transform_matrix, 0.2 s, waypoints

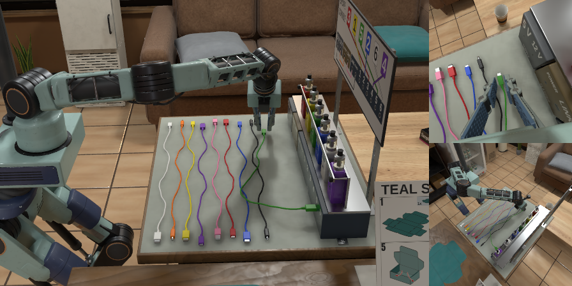R 650 207 818, 5 42 -91, 99 -11 1, 20. Base. Camera 507 -1218 1623, -1 85 -52, 100 -1 -3
matrix: 0.095 0.994 0.054 0.650 0.901 -0.109 0.421 0.207 0.424 0.009 -0.906 0.818; gripper: 0.020
base: 0.000 0.000 0.000

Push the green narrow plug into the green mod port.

matrix: 0.091 0.994 0.052 0.650 0.901 -0.105 0.420 0.207 0.423 0.008 -0.906 0.807
